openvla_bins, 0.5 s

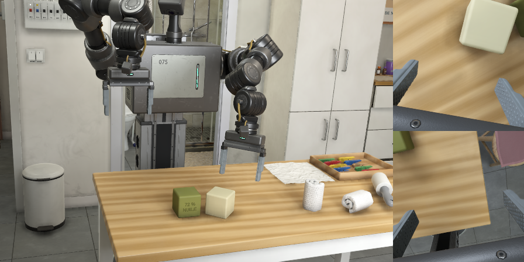R -194 -59 1296, -5 96 27, -95 4 -31, 110. L 128 124 1341, -13 99 11, -91 -16 38, 100. Camera 1403, 5 -96 -26

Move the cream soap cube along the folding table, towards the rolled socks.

128 128 128 128 128 128 255 104 142 111 101 126 139 232
